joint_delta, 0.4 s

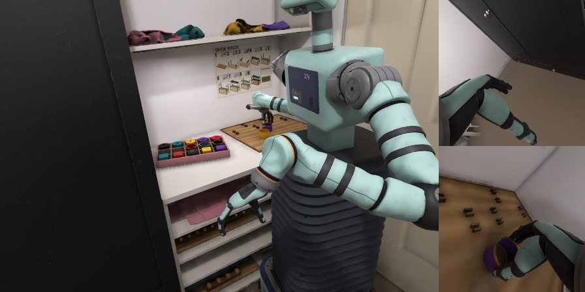R joints -32 14 56 113 47 -126 131, -39 -620 47, 0 1 -100, -80 -60 -1, 54, tips 13 5 105, 18 72 105, 3 71 106. L joints 10 55 -7 130 68 -98 68, 416 310 163, 0 0 -100, -100 0 0, 81, tips 13 10 103, 18 -89 104, 3 -90 105. Torso joints 270. Base. Camera 554 799 590, -18 -90 -40, -97 24 -9

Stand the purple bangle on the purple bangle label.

R501499508508508487500484t501517499i499489499m500497499 B500500500
